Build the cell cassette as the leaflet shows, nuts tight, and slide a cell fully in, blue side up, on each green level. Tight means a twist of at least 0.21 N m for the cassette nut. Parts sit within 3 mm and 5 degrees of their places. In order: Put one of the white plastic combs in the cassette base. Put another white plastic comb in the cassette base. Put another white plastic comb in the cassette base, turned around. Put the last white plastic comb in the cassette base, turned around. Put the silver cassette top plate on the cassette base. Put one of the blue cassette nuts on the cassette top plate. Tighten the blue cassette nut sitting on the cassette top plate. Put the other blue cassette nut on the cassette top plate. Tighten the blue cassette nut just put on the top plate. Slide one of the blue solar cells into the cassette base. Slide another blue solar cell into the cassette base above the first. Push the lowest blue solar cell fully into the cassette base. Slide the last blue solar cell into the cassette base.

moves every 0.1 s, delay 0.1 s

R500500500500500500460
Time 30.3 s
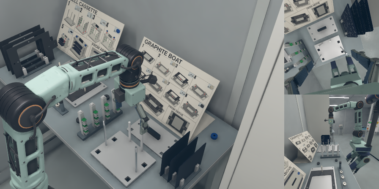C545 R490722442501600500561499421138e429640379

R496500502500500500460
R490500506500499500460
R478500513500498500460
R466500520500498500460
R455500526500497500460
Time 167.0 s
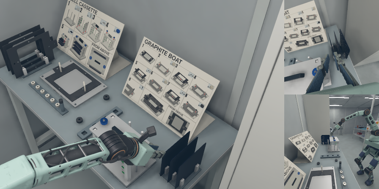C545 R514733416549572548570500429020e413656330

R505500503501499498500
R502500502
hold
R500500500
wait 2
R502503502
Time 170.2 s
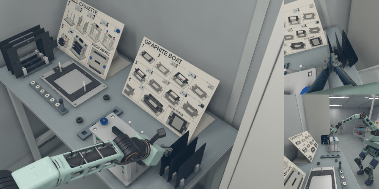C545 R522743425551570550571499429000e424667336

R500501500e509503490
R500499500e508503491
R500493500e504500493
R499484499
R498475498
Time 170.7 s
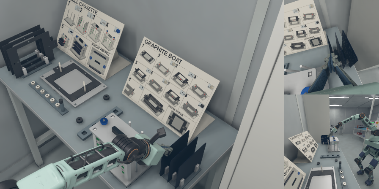C545 R523742424551570550571499429000e427667331

R494472496501501500500
R484480487504504499500
R474491478506507497500
R471498475507509496500
R472501476507509496500
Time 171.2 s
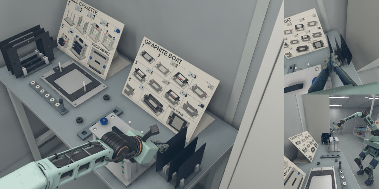C545 R516731419555566551567501426000e417657326

R473503477507508496500
R473502478506507497500
R474502478506507497500
R476501479506508496500
R476501479506508496500
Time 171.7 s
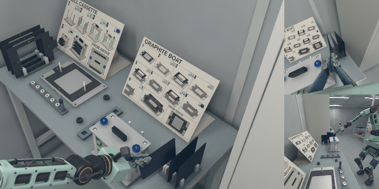C545 R501733407567555551556508418000e394647329

R475500478507508496500
R469501475510512498500
R462501471513516499500
R462500473515519503500
R467498478517522508500
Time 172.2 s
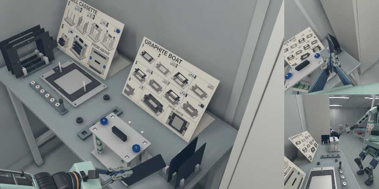C545 R484733394578542545540522411000e377643327

R472497486519524513500
R473497491520524516500
R475496495520524517500
R477494498520524518500
R477494500521523518500
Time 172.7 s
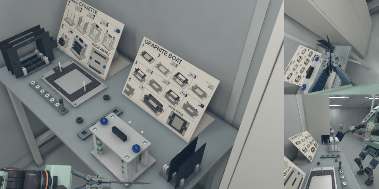C545 R469732385583549526492557418000e372640313

R477494501521523517500
R476495501522523516500
R475498504522523515500
R473504506523523511500
R468513511524524505500
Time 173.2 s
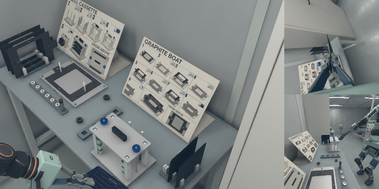C545 R456729383574566514444572459000e374639305

R469524516518519494500
R473533521509512483500
R476539524504507476500e464523589
R477540525502505474500e466537595
R479541523501504475500e473551593
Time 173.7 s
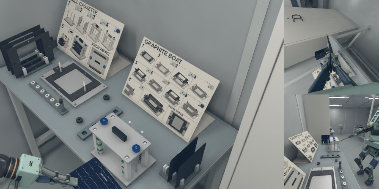C545 R441743392587549508451587497000e362644331

R480540522500503476500e476563585
R480539522500503477500e472573572
R484535520500503480500
R492528519500502485500
R500520516500501491500
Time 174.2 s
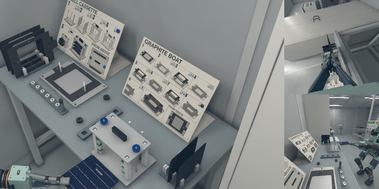C545 R430765404600507501493600500000e347679373

R505511510
R505505506
R503502503500499500500
hold
hold
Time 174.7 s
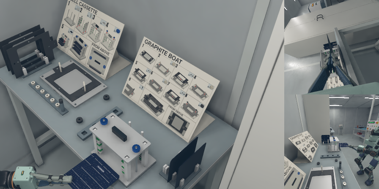C545 R431771410600499500501600500000e346691380

hold
R503500505500500501500
R506501510
R511501515500500501500
R516500518
